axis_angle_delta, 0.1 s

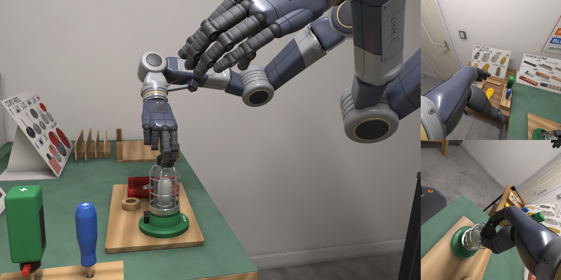R 531 -217 188, 2 2 -100, -10 99 2, 31, tips 19 23 124, 24 68 126, 6 69 125, -11 43 56, -22 42 51. L 500 106 423, 42 -47 -78, -80 -59 -7, 96, tips 15 12 123, 21 -106 124, 4 -106 125, -13 -107 122, -28 -104 102. Base. Camera 623 548 423, -25 -94 -23, -97 24 5

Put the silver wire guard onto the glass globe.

right position: 0.0 0.0 -0.3; rotation: -0.06 0.05 -1.00 23.2; gripper: 1.6; thumb: -0.2 3.8 -1.5; index: -0.3 -2.4 -0.9; middle: -0.1 -1.5 -0.6; ring: 0.0 0.0 0.0; little: 0.1 0.0 0.0
left position: 0.0 0.0 0.0
base: 0.0 0.0 0.0
